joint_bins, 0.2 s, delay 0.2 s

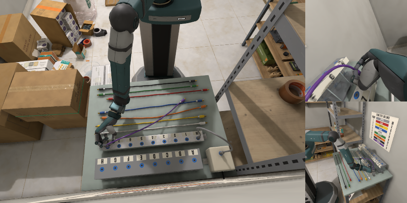R joints 22 80 81 -57 79, 744 -238 65, 92 27 -30, 28 -96 0, 0, tips 17 36 107, 19 54 108, 7 45 62. Torso joints 707. Base. Camera 884 -10 827, -44 -3 -90, -1 100 -3

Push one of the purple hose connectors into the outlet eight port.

128 130 126 128 128 0 128 128 128 128 128 128 128 128 128 128 128 128 128
